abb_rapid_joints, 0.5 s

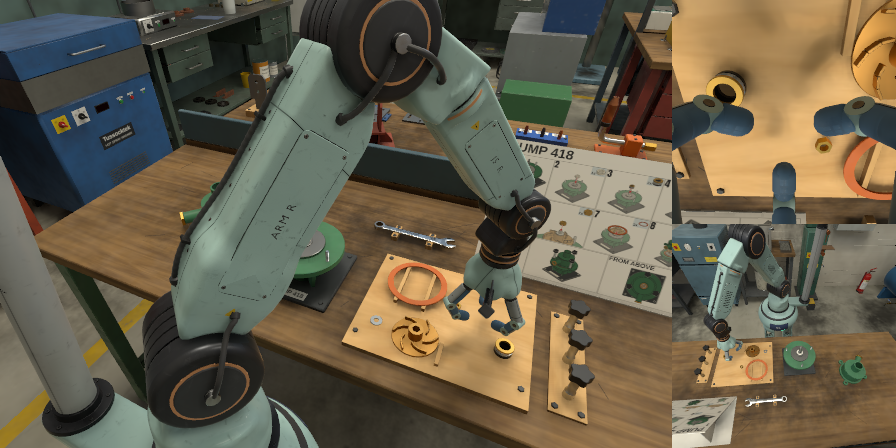R joints 39 24 113 9 36 -107, 338 -289 65, 1 -1 -100, 48 88 0, 46, tips 0 -31 133, 27 15 133, -27 15 133. Torso joints 273. Base. Camera -199 -261 653, 71 35 -61, 43 -90 -2
MoveAbsJ [39.3,24.1,112.5,8.7,36.4,-107.0], vmax, fine, tool0;
g_MoveTo 45.9;
Set_thumb [0.0,-31.2,132.8];
Set_index [27.0,15.1,132.6];
Set_middle [-26.6,15.4,132.6];
Set_torso [272.8];
Set_base [0.0,0.0,0.0];

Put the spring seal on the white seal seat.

MoveAbsJ [44.7,32.6,104.7,9.4,36.9,-112.6], vmax, fine, tool0;
Set_index [27.2,15.3,132.7];
Set_middle [-26.9,14.9,132.8];
